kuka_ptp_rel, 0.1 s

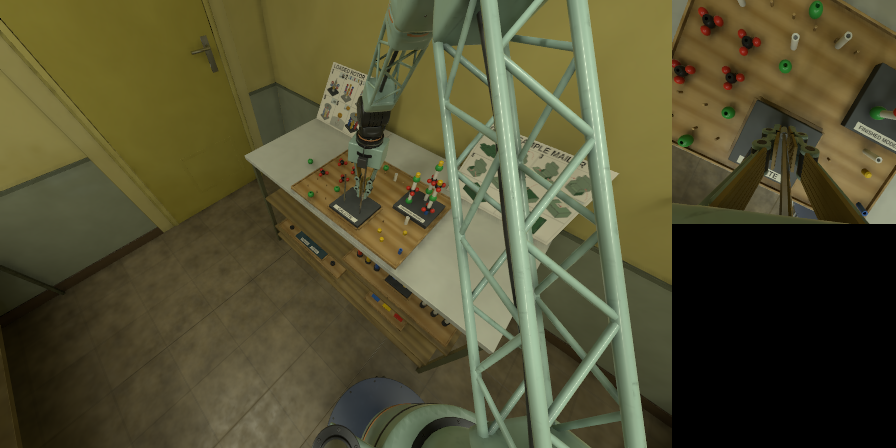R joints -32 49 97 0 33 32, 724 433 76, 0 0 -100, 0 -100 0, 14. Torso joints 163. Base. Camera 47 241 784, 54 25 -80, 42 -91 0

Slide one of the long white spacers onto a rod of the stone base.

GRIP(26.3)
